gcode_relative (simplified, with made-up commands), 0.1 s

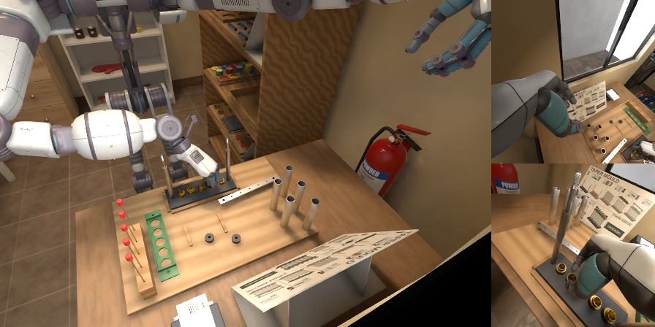R 513 158 66, -9 18 -98, 92 39 -1, 13, tips 22 34 152, 23 81 154, 9 54 89. L 809 541 596, -26 -47 -85, -96 21 18, 42, tips 22 -27 153, 30 -89 155, 6 -89 154. Base. Camera 1145 -17 807, -63 32 -71, 41 91 4

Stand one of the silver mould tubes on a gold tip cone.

T1 G91 G1 X3.5 Y5.4 Z18.6 A-0.6 B-0.5 C2.8 S36.5
T1 M100 (thumb) -0.5 -3.3 0.0
T1 M100 (index) -0.1 3.4 0.2
